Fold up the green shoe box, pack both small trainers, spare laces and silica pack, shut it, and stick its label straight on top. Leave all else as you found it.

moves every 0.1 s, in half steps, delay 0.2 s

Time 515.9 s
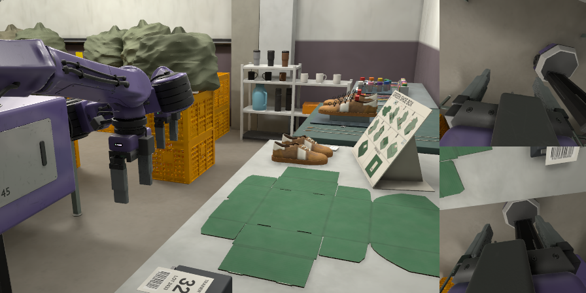C516 R455583452500600500470500405094e417510380 L456595591500600500469500405094e471538509

hold
R500494500 L500494500
R500480500e500482500 L500480500e500482500
R500462500e500464500 L500462500e500462500
R498448499e498450499 L500448500e500448500
R498442499e498448499 L498442499e498446499
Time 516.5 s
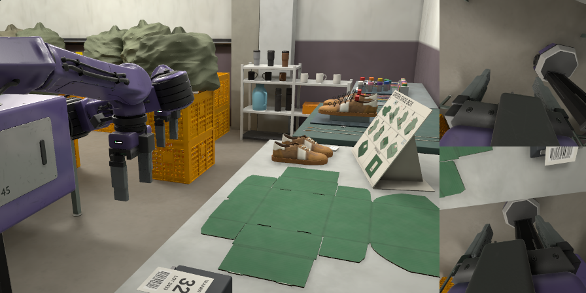C516 R455580452500600500470500405094e416509380 L456593591500600500470500405094e471537509

R498444499e498450499 L498444499e498448499
R500456500e502454501 L500456500e500454500
R500476500e504464500 L500474500e502470501
hold
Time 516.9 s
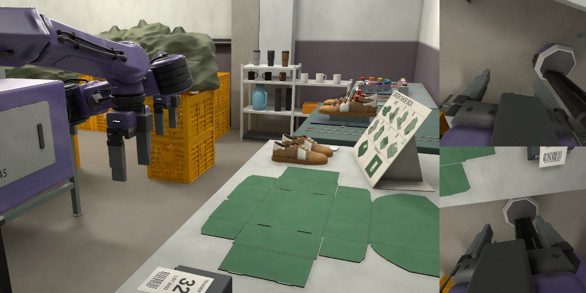C516 R455570452500600500469500405094e416500380 L456582591500600500469500405094e471527509

hold
hold
hold
hold
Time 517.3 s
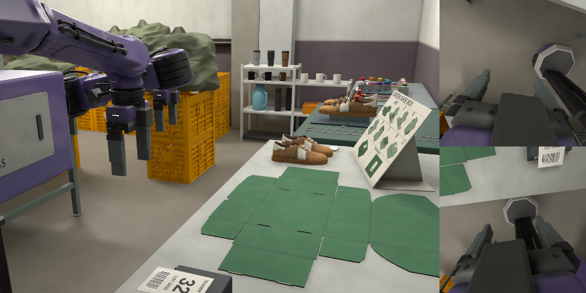C516 R455568452500600500470500405094e417495380 L456580591500600500470500405094e472523509

R500498500
L501500498
L504504497498502499500
L508508493496504500500e496488503
L515514490494506499500e495480502
L523518483489510499500e492472502
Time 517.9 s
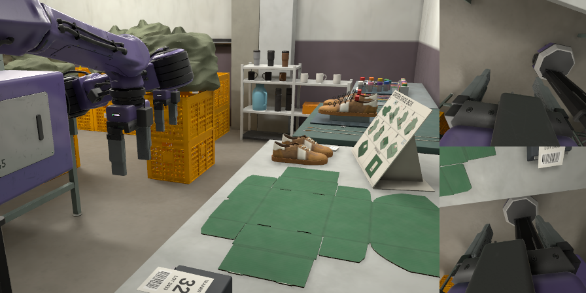C516 R455568452500600500470500405094e417495380 L456580591500600500469500405094e472523509

L531522476488512498500e489468503
L538524471486516497500e486460501
L549526463484520496500e482454504
L561524453481526492500e478448507
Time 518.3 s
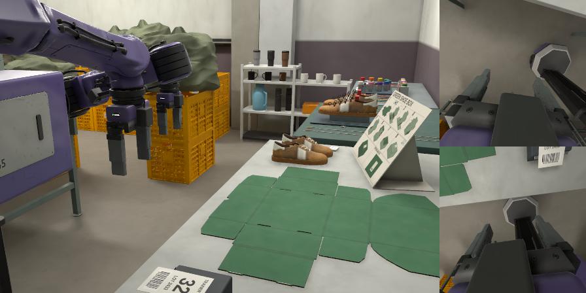C516 R455568452500600500470500405094e417495380 L460584588501600494464494407094e470519509

L573522444481530490500e474442506
L585516434482534488500e467436507
L599508421482536483500e461432509
L610502405480538478500e457434513
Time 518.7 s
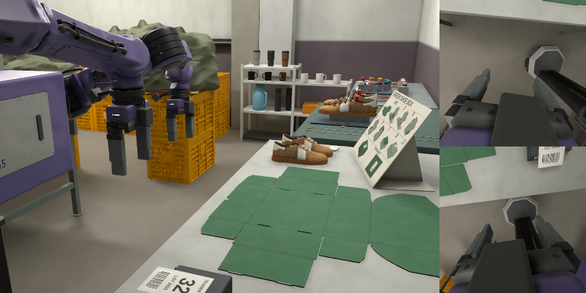C516 R455568452500600500470500405094e417495380 L471589580503598482449486415094e466509510

L613502386476536473500e457438520
L610506366470530471500e462450529
L605508347462524469500e469460538
L598502326454518466500e472468544
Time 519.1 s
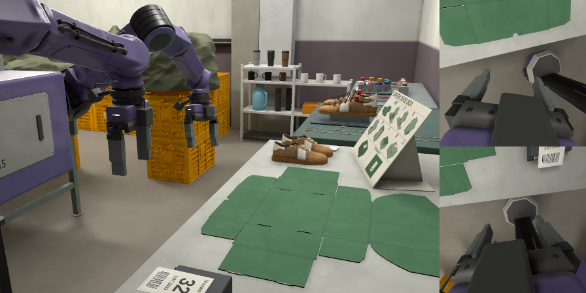C516 R455568452500600500470500405094e417495380 L490590563509594468429483432094e459497512

L592484307447514467500e474474549
L588462293445512466500e474478552
L581448294449506468500e477484556
L576458316457492475500e485494562
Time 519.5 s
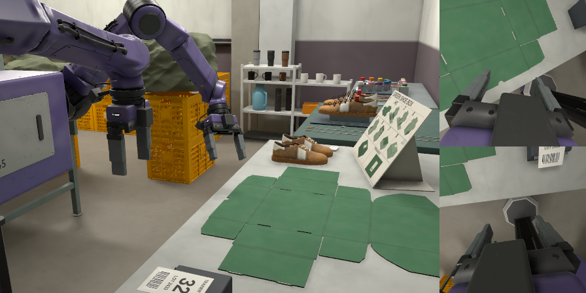C516 R455568452500600500470500405094e417495380 L509591532521579442417483447094e454491519

L566486356471474487500e496508563
L556514396482462499500e503520563
L543528423490454510500e506526560
L531530437492452519500e506528557
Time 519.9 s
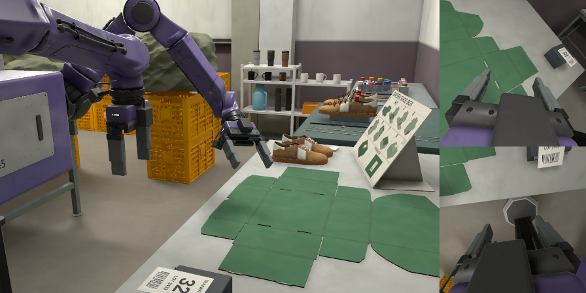C516 R455568452500600500470500405094e417495380 L526584494536555425417483447094e451491532

L519526444494452524500e505530555
L504520450495454531500e503532554
L491514454496456537500e500532555
L477504458496460541500e499532552
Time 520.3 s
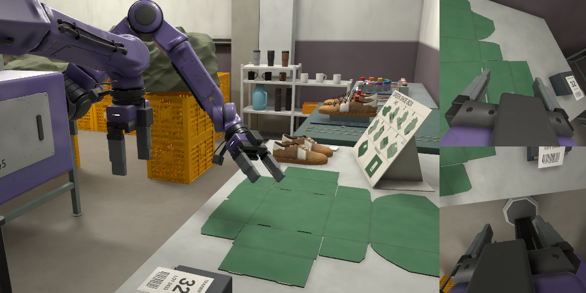C516 R455568452500600500470500405094e417495380 L532588483550556434435473429094e452495540

L463500462500466543500e500532547
L454498466505474541500e502534542
L448502470512484541500e506540535
L450506480520492535500e513544527
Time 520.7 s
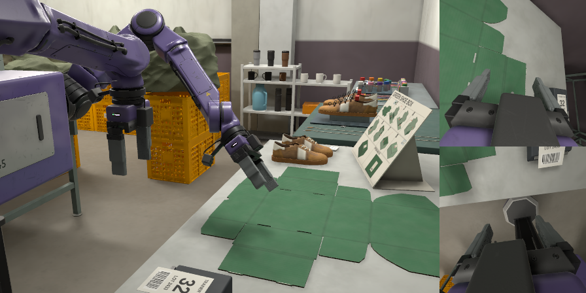C516 R455568452500600500469500405094e417495380 L529589475551567446465459416094e452500549

L456508490524500531500e517544518
L459506501528504529500e518542512
L461502509529506527500e518542509
L464496517528508524500e516540509
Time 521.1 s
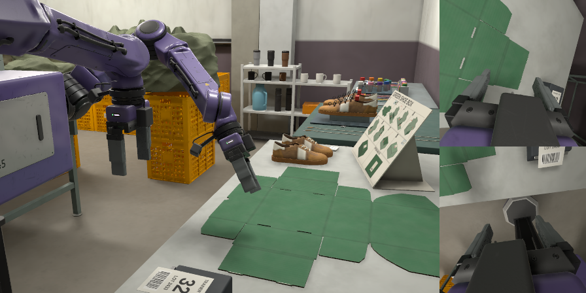C516 R455568452500600500470500405094e417495380 L519590471537583457481462409094e454508554

L467490523527508521500e513538509
L473486529524510519500e511536508
L478484533523510517500e510534507
L480480537521510516500e507530508
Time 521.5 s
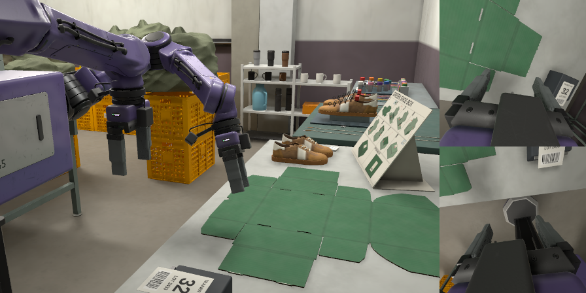C516 R455568452500600500470500405094e417495380 L513589473521594472483475405094e457515556

L484478539520510513500e505528507
L486478538518508512500e502524508
L489478537517508511500e503524506
L494478537516508509500e502518505
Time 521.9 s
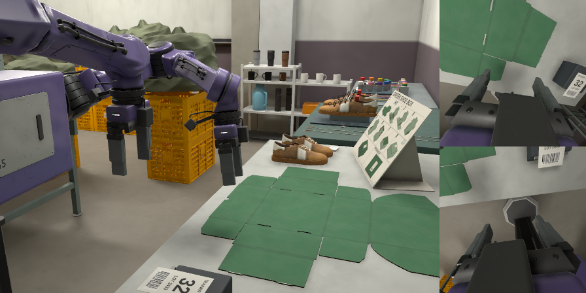C516 R455568452500600500470500405094e417495380 L508585481509599485478488403094e458522559

L495480536514508508500e502518505
L496484532512508507500e503518504
L498486529509506505500e499512506
L500488525508506502500e500510504
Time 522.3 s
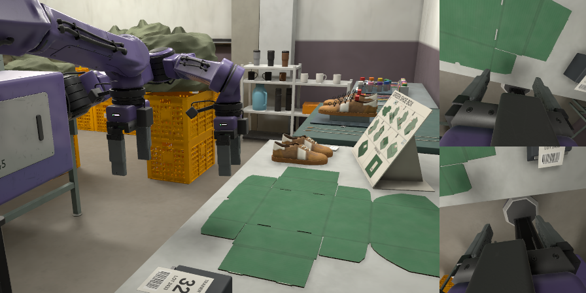C516 R455568452500600500470500405094e417495380 L507581487503600494474495404094e458525560

L499490518506504501500e501510503
L500492513505502503500
hold
hold
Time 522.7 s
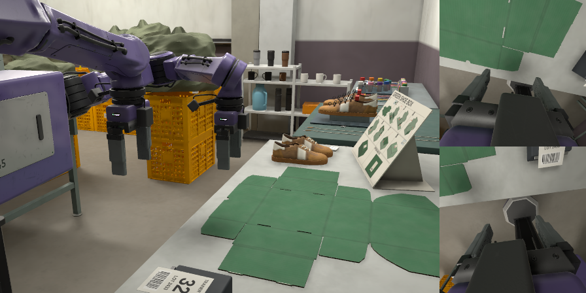C516 R455568452500600500469500405094e417495380 L507579491501600499470499405094e458527561

hold
hold
B500500504
B500500511
B500500521
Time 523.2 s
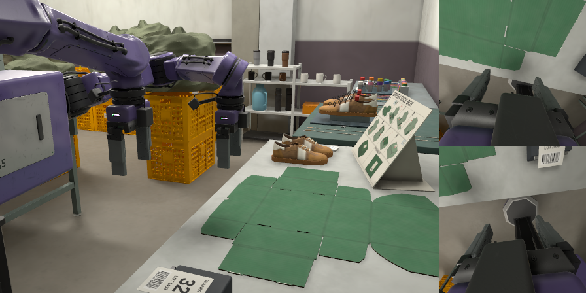C516 R455568452500600500470500405094e417495380 L507578492500600500470500405094e458528561

L498498504 B500500529
B500500536
B500500543
R499500502 L499500502 B500500550
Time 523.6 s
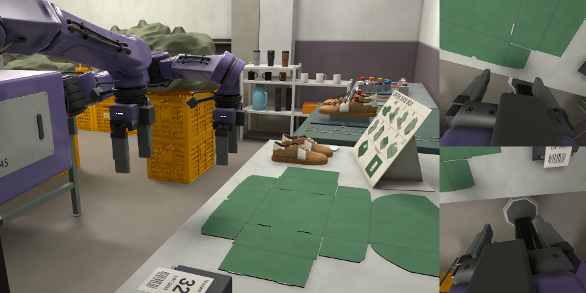C516 R456568457500600500475500403094e421495383 L505578500500600500475500403094e453528565

B500500557
B500500563
B500500568
L499500501 B500500572
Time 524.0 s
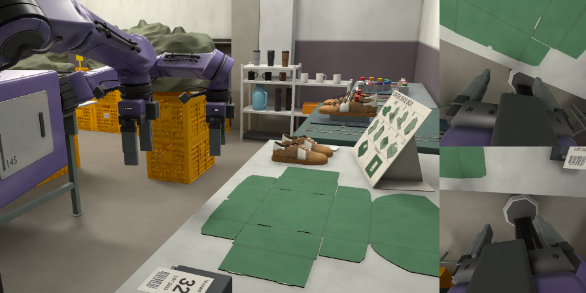C516 R456568470500600500489500401094e432495392 L498578520500600500490500401094e437528577

B500500576
B500500579
B500500582
B500500583
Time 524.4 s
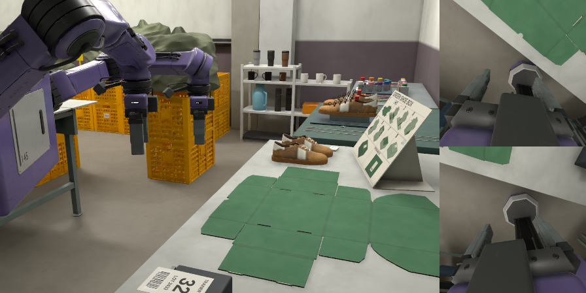C516 R452568489500600500511500401094e446495407 L483578547500600500511500401094e411528590

R498498501 B500500584
B500500583
B500500583
B500500581
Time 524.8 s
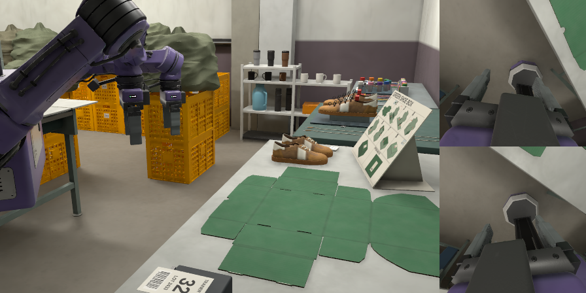C516 R443568510500600500535500406094e458495429 L459578573500600500535500407094e378528597

B500500578
B500500574
B500500570
B500500565
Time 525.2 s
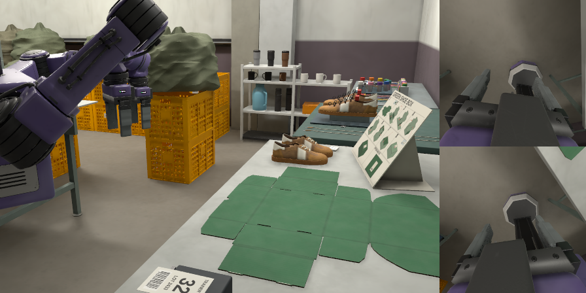C516 R430568527500600500557500418094e463495452 L429578593500600500557500418094e346528596

B500500560
R502500498 B500500554
B500500547
B500500539
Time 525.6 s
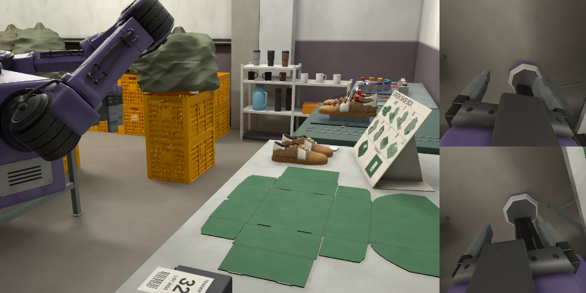C516 R416568539500600500572500430094e463495472 L402578602500600500572500431094e320528589

L502500498 B500500531
B500500524
L504500499 B500500516
R502500498 B500500508
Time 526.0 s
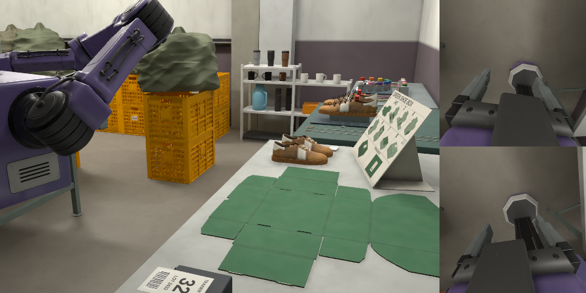C516 R406568544500600500580500440094e462495483 L385578606500600500580500440094e305528582

B503500502
B509500499
B518500499
R503502505 L503502505 B526500499
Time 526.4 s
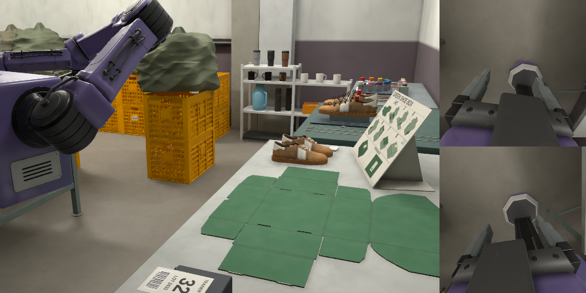C516 R404568545500600500582500442094e462495487 L381578606500600500582500443094e302528581

B535500500
B542500500
B549500500
B554500500
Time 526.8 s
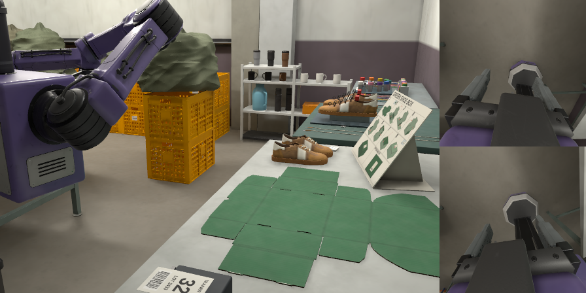C516 R410568554500600500582500442094e468495495 L387578615500600500582500443094e308527589

B560500500
B564500500
B567500500
B569500500
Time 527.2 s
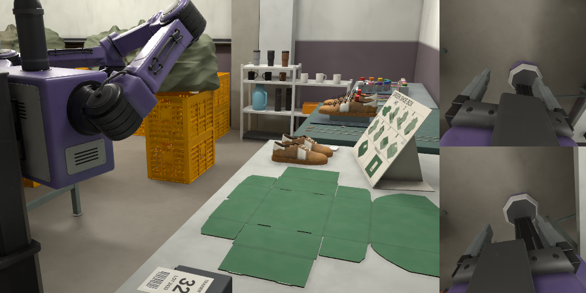C516 R423568572500600500582500442094e481495514 L401578634500600500582500443094e321527608

B571500500
B571500500
B570500500
B568500499
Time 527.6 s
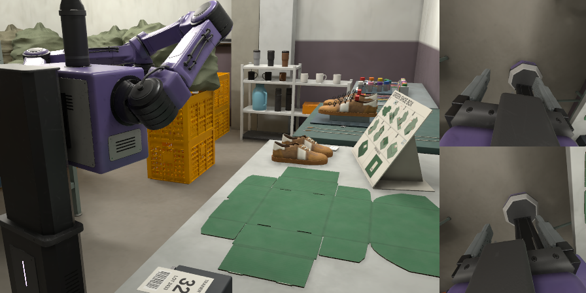C516 R441568597500600500582500442094e498495538 L418578658500600500582500443094e338527633

B566500499
B562500500
B556500500
B550500500
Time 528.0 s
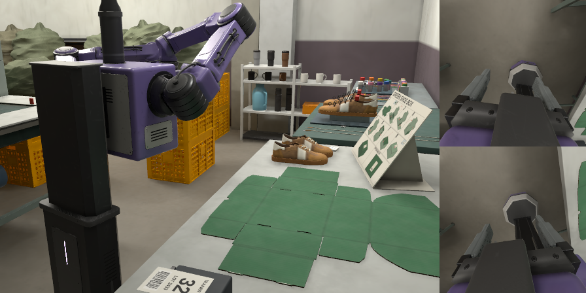C516 R460568624500600500582500442094e519495568 L437578686500600500582500443094e360527662

B544500500
B537500500
B529500500
B520500500
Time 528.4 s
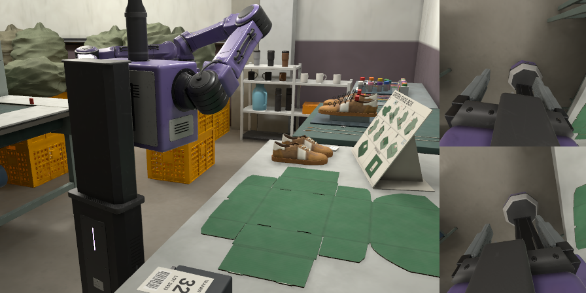C516 R471568640500600500582500442094e528495581 L449578701500600500582500443094e369527675

B512500500
B504500499
B500500495
B499500488
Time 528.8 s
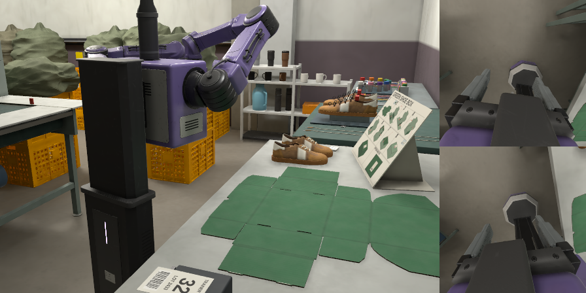C516 R477568648500600500582500442094e534495589 L454579709500600499582500443094e374527683

B500500479
L504502501500502500500 B500500471
B500500464
R502500498 L502500498 B500500457
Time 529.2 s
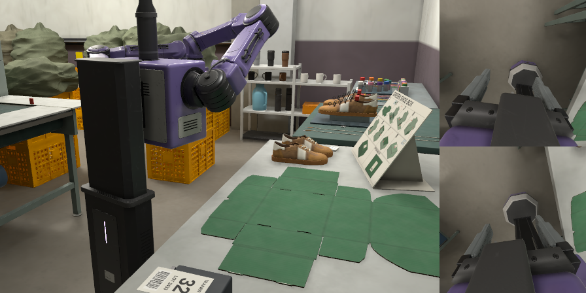C516 R479568646500600500580500439094e535495585 L458578708500600500580500440094e378527685

B500500450
L502498498 B500500444
B500500438
R502500500 B500500433
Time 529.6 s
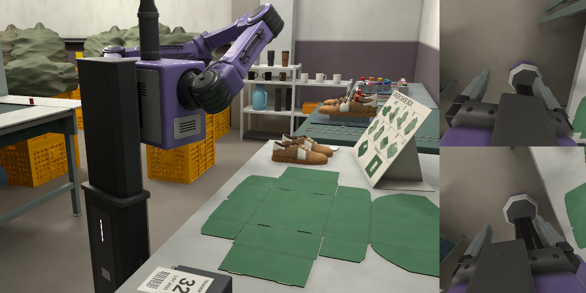C516 R489568640500600500571500430094e536495573 L476578704500600500571500430094e394528692

B500500429
B500500425
L502498498 B500500422
B500500419
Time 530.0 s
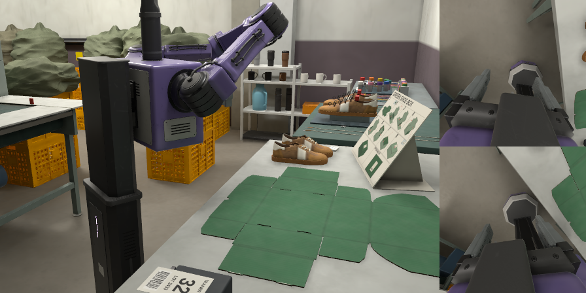C516 R505568627500600500554500416094e535495548 L507578692500600500554500416094e427527699

R501500498 B500500417
B500500416
B500500416
B500500416
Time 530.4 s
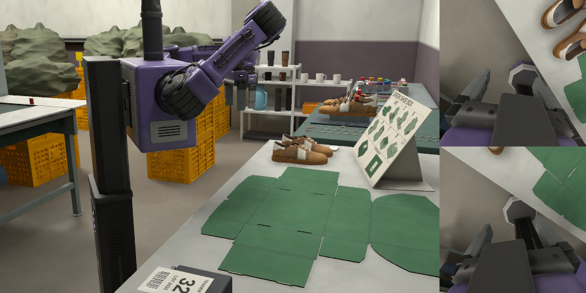C516 R516568612500600500535500406094e530495531 L532578675500600500534500406094e452527699

B500500417
B500500420
B500500423
B500500426
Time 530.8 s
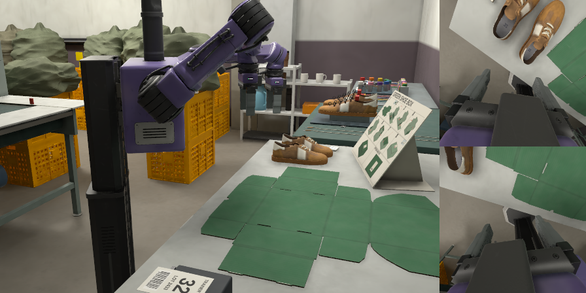C516 R525568591500600500510500400094e518495509 L557578648500600500510500400094e485527691

L499500501 B500500430
B500500435
B500500440
B500500446
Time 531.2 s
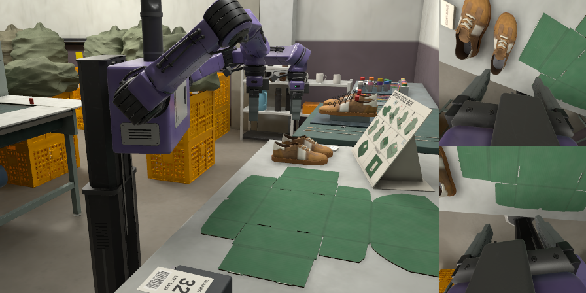C516 R529568568500600500485500401094e500495489 L573578616500600500485500401094e517527674

R499500502 B500500452
L499500502 B500500459
B500500466
B500500474
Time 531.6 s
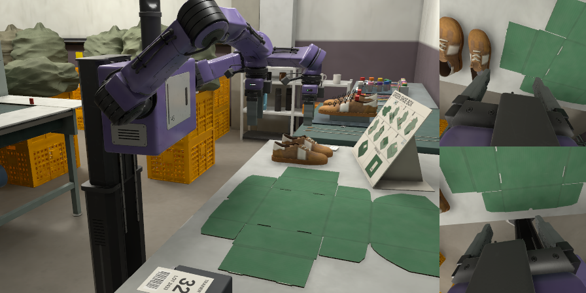C516 R528568556500600500471500404094e490495483 L579578597500600500471500404094e529527664

R501498503 L499500502 B500500482
L498500504 B500500490
hold
R499500502
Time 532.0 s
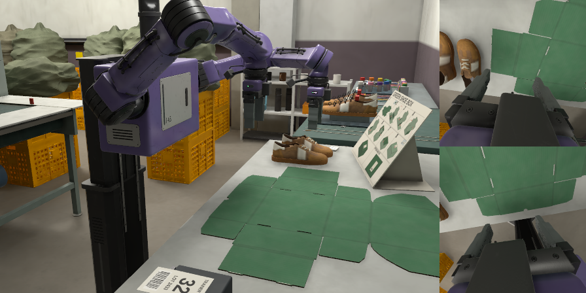C516 R527568548500600500463500407094e483495479 L581578585500600500463500407094e537527657

hold
hold
hold
E495499
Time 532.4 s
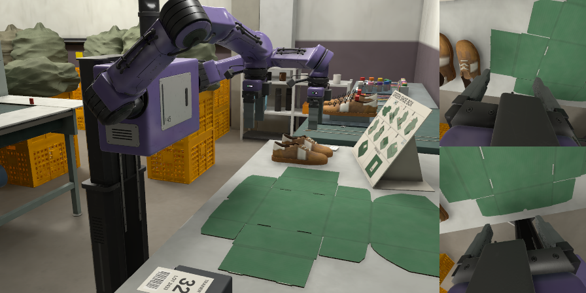C516 R527568548500600500463500407094e483495479 L581578585500600500463500407094e537528656

E474497
E442493
E409488
E384485
E374484
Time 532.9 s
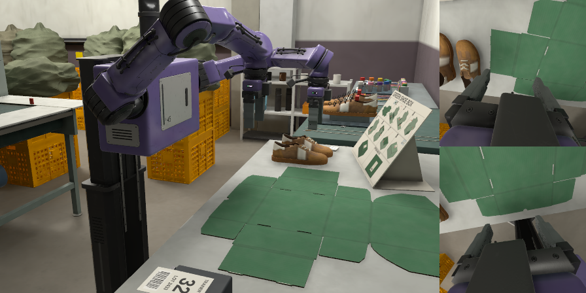C516 R527568548500600500463500407094e483495479 L581578585500600500463500407094e537528656

E382485
E406488
E442493
hold
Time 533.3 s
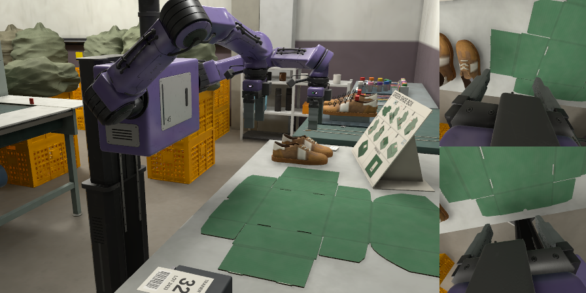C516 R527568548500600500463500407094e483495479 L581578585500600500463500407094e537528656

hold
hold
hold
hold
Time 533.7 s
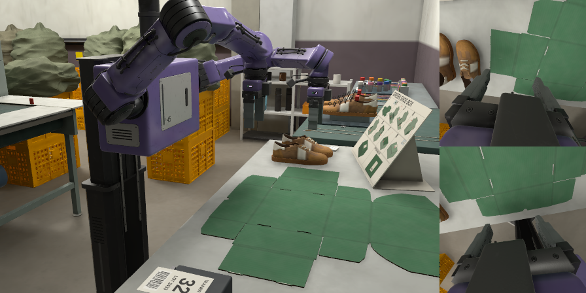C516 R527568548500600500463500407094e483495479 L581578585500600500463500407094e537528656

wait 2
R506500498501502497500
R517500495502504495500
R536500488504506488500
R556500480507510480500
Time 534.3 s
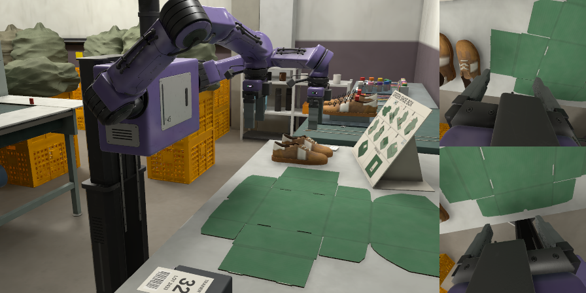C516 R527568548501600500462501407094e483495479 L581578585500600500463500407094e537528656

R578500469510516472500
R595498458513520467500
R612492447516522459500e490512463
R624488433518524454500e485514457
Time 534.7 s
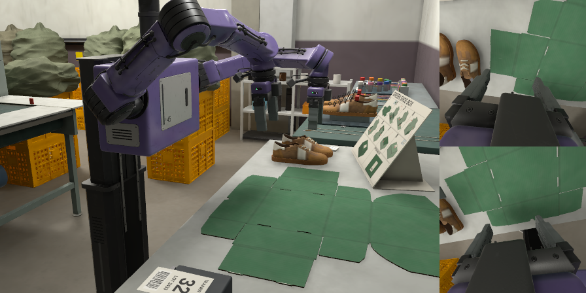C516 R539568544514599505456511411094e483497476 L581578585500600500463500407094e537528656

R632480421520526449500e483518451
R635476407522526446500e481522447
R632470394525524443500e475526443
R625468381526520442500e472530440
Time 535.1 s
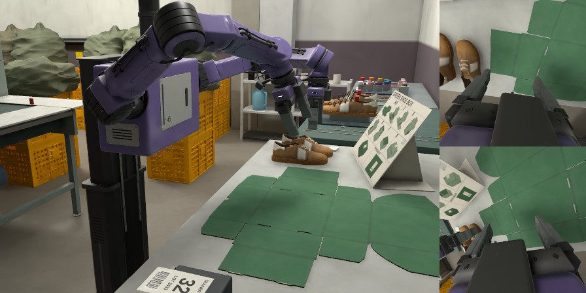C516 R562565531544589511449535421094e480500468 L581578585500600500463500407094e537528656

R612464376528516441500e469534439
R595462376526510442500e468536442
R575464386527502444500e467540444
R553466401527492448500e468542448
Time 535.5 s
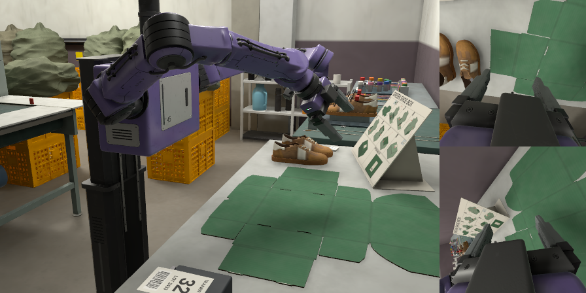C516 R585559510574565517458564436094e476505457 L581578585500600500463500407094e537528656

R531472425525480454500e471542454
R511476452520468460500e476542462
R490488487516456470500e484544470
R473502513510448483500e493544477
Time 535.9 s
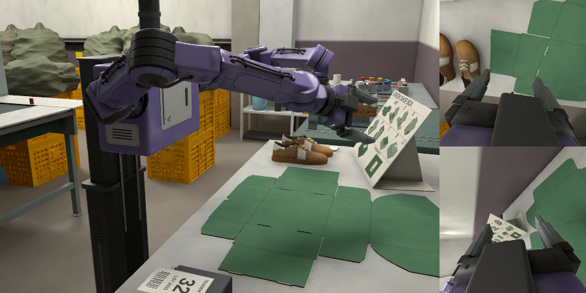C516 R594554493588535532486583446094e470512448 L581578585500600500463500407094e537527656

R456522535501440497500e502540484
R443548540492436512500e510538492
R436572534480438525500e517534500
R433592516470446538500e523534504
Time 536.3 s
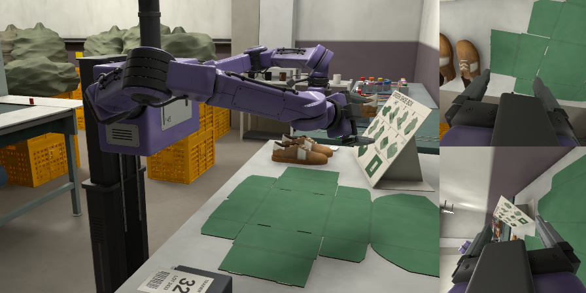C516 R589555495575525562512586451094e468520443 L581578585500600500463500407094e537528656

R436604491458458547500e525528507
R440612464452470552500e525528509
R449610436445484552500e523526510
R455602415443496551500e523526510
